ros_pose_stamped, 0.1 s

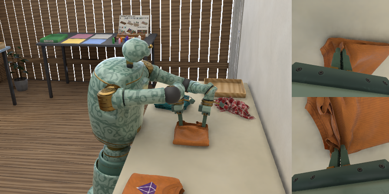R 391 95 40, 18 -18 -97, 16 -97 21, 4. L 522 121 40, -7 -22 -97, 16 -97 21, 4. Base. Camera 795 -1482 919, -34 85 -40, 93 36 -3
right_pose: {position: {x: 0.3907, y: 0.0955, z: 0.0397}, orientation: {x: 0.988, y: 0.090, z: 0.083, w: 0.097}}
right_gripper: {position: 0.0040}
left_pose: {position: {x: 0.5216, y: 0.1213, z: 0.0400}, orientation: {x: 0.991, y: 0.074, z: -0.042, w: 0.107}}
left_gripper: {position: 0.0037}
base: {forward: 0.0000, left: 0.0000, turn_left: 0.000}

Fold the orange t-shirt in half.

right_pose: {position: {x: 0.3903, y: 0.0976, z: 0.0392}, orientation: {x: 0.988, y: 0.090, z: 0.083, w: 0.098}}
right_gripper: {position: 0.0180}
left_pose: {position: {x: 0.5212, y: 0.1235, z: 0.0393}, orientation: {x: 0.990, y: 0.075, z: -0.042, w: 0.108}}
left_gripper: {position: 0.0207}
